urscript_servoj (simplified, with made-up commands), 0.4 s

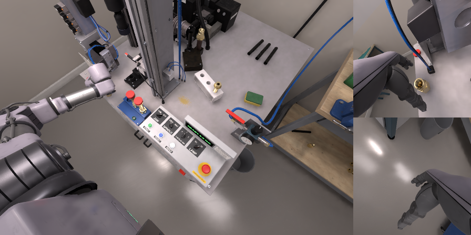R joints -29 11 63 0 -40 0, 7 -414 589, -67 -19 -71, 73 -5 -68, 96, tips 15 -12 123, 26 106 124, 5 106 125, -16 106 122, -40 102 103. L joints -23 60 98 24 -89 120, 295 664 926, 0 0 -100, 28 -96 0, 96, tips 15 12 123, 26 -104 125, 5 -105 126, -11 -40 66, -27 -38 59. Torso joints 547. Base. Head 40 68. Camera 204 36 1635, 29 24 -93, 64 -77 0
right: servoj([-0.5003, 0.1987, 1.1034, -0.0067, -0.7067, 0.0065])
right: rq_move(0)
right: set_thumb([0.015, -0.012, 0.123])
right: set_index([0.026, 0.106, 0.124])
right: set_middle([0.005, 0.106, 0.125])
right: set_ring([-0.016, 0.106, 0.122])
right: set_little([-0.040, 0.102, 0.103])
left: servoj([-0.3952, 1.0521, 1.7152, 0.4206, -1.5461, 2.0883])
left: rq_move(0)
left: set_thumb([0.015, 0.012, 0.123])
left: set_index([0.026, -0.104, 0.125])
left: set_middle([0.005, -0.105, 0.126])
left: set_ring([-0.011, -0.040, 0.066])
left: set_little([-0.027, -0.038, 0.059])
set_torso([0.547])
set_base([0.000, 0.000, 0.0000])
set_head([0.6926, 1.1895])

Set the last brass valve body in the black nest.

right: set_index([0.026, 0.105, 0.124])
left: servoj([-0.3488, 0.9884, 1.6710, 0.3671, -1.5453, 2.0253])
left: rq_move(67)
left: set_thumb([0.015, -0.004, 0.124])
left: set_index([0.024, -0.086, 0.125])
left: set_middle([0.005, -0.088, 0.125])
set_base([0.000, 0.000, -0.0001])
set_head([0.6898, 1.1886])
